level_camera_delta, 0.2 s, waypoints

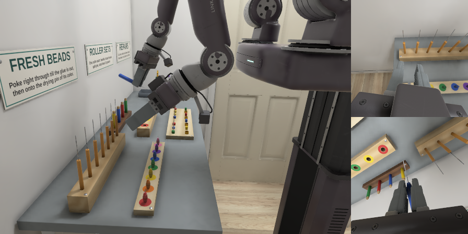R -143 176 872, -41 91 4, -34 -11 -93, 13. L -85 187 484, -76 65 6, 19 13 97, 25. Base. Camera 421, 1 34 94, 100 -3 0

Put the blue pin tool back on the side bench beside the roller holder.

R502498501486533490487 L498492479499495500500 B500500500
